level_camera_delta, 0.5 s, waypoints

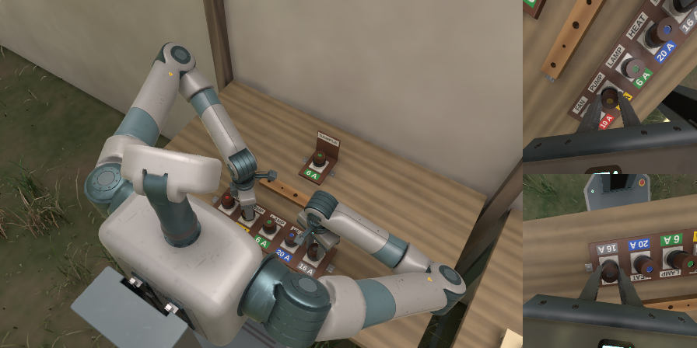R 112 1227 567, 0 100 0, -63 0 78, 36. L -97 1226 712, 0 100 0, 18 0 -98, 36. Base. Camera 1292, -4 82 57, 100 4 0

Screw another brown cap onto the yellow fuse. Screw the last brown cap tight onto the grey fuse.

R500500498500631500464 L500500499500630500490 B500500500
